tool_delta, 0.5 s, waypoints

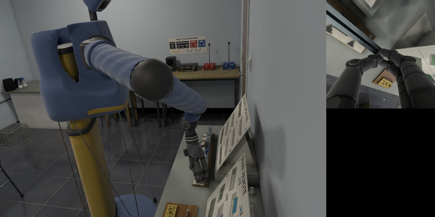R 97 722 908, 11 96 -27, 40 -29 -87, 0, tips 0 -4 174, 15 7 177, -15 4 175. Base. Camera 798, -4 37 93, 99 10 0

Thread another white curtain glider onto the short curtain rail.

R506493498500500500500t500522487i500481490m500486492 B500500500
